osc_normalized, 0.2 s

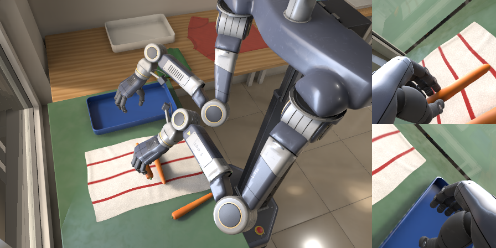R 440 -252 927, 2 1 -100, 98 21 2, 51, tips 15 14 124, 21 80 125, 4 80 125, -13 81 121, -27 83 109. L 454 7 919, 8 0 -100, -100 -2 -8, 13, tips 16 -35 123, 21 -63 125, 4 -63 125, -13 -63 122, -28 -60 109. Base. Camera 541 540 1791, -24 -58 -78, -94 33 5

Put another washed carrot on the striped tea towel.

[0.004, -0.005, 0.000, -0.004, -0.007, 0.006, -0.07, 0.000, 0.000, 0.000, 0.000, 0.000, 0.000, 0.000, 0.000, 0.000, 0.000, 0.000, 0.000, 0.000, 0.000, 0.000, -0.269, 0.020, -0.026, 0.004, 0.048, -0.025, 1.00, 0.000, 0.000, 0.000, 0.000, 0.000, 0.000, 0.000, 0.000, 0.000, 0.000, 0.000, 0.000, 0.000, 0.000, 0.000, 0.000, 0.000, 0.000]
